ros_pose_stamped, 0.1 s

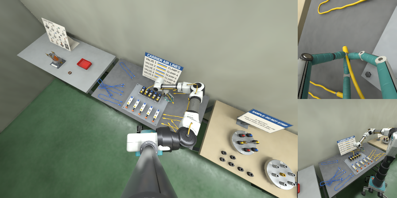R 420 -282 54, -43 -53 -73, 46 57 -68, 2, tips 0 -11 198, 4 5 200, -5 1 199. Base. Head -2 69. Camera 33 -10 1142, 36 -1 -93, -4 -100 0
pose: {position: {x: 0.4198, y: -0.2821, z: 0.0540}, orientation: {x: -0.312, y: -0.877, z: 0.345, w: 0.123}}
gripper: {position: 0.0017}
thumb: {thumb_x: 0.0000, thumb_y: -0.0110, thumb_z: 0.1982}
index: {index_x: 0.0035, index_y: 0.0048, index_z: 0.1998}
middle: {middle_x: -0.0047, middle_y: 0.0012, middle_z: 0.1995}
base: {forward: 0.0000, left: 0.0000, turn_left: 0.000}
head: {pan: -0.037, tilt: 1.200}

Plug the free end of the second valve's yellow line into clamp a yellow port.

pose: {position: {x: 0.4201, y: -0.2819, z: 0.0540}, orientation: {x: -0.312, y: -0.876, z: 0.346, w: 0.123}}
gripper: {position: 0.0057}
thumb: {thumb_x: 0.0000, thumb_y: -0.0005, thumb_z: 0.1949}
index: {index_x: -0.0121, index_y: -0.0072, index_z: 0.1924}
middle: {middle_x: 0.0117, middle_y: -0.0070, middle_z: 0.1921}
